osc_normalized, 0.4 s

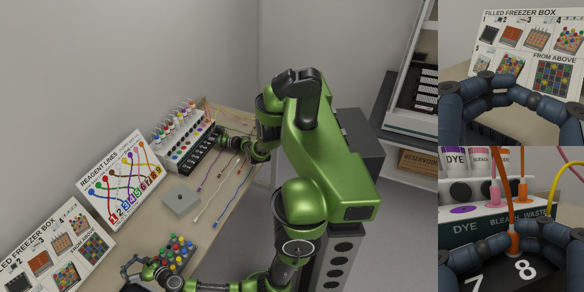R 363 -834 856, 61 -80 3, -80 -60 6, 3, tips 0 -8 124, 12 11 131, -12 13 132. L 688 94 953, 100 -9 -2, -9 -99 -7, 0, tips 0 5 128, 12 -4 131, -12 -4 131. Base. Camera 234 731 2121, 4 -75 -67, -100 1 -7

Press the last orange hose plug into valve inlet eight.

[-0.002, -0.004, 0.076, 0.000, 0.000, 0.000, 1.00, 0.000, 0.000, 0.000, 0.000, 0.000, 0.000, 0.000, 0.000, 0.000, -0.001, 0.003, 0.001, 0.000, 0.000, 0.000, 1.00, 0.000, 0.000, 0.000, 0.000, 0.000, 0.000, 0.000, 0.000, 0.000, 0.000, 0.000, 0.000]
